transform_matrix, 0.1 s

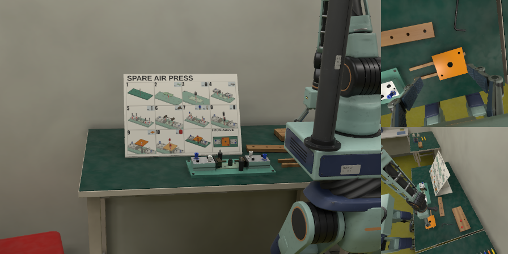R 328 -33 89, 1 1 -100, -2 -100 -1, 112. Base. Camera -1107 630 649, 93 -15 -33, -15 -99 3
matrix: 1.000 -0.023 0.009 0.328 -0.024 -1.000 0.008 -0.033 0.009 -0.009 -1.000 0.089; gripper: 0.112
base: 0.000 0.000 0.000

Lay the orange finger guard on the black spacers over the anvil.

matrix: 1.000 0.003 0.011 0.331 0.003 -1.000 0.000 -0.050 0.011 0.000 -1.000 0.065
